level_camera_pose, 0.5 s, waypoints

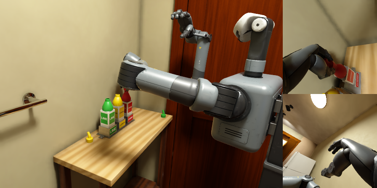R 176 -51 928, -48 32 -82, -27 -94 -21, 68, tips 17 4 124, 27 89 125, 6 89 125, -16 89 121. L -74 299 1140, -9 99 12, 26 14 -96, 24, tips 17 -28 123, 25 -68 124, 6 -69 124, -14 -63 121. Base. Camera 521, 1 28 96, 100 -4 0
R544487482452532418473406479068t500500500i500500500m500500500r500500500 L482575535491599512526514404024t500500500i500500500m500500500r500500500 B500500500

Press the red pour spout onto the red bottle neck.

R544487482452532418473406479069i500499500 L482575535493599512526513404009t506467486i498522492m500513495
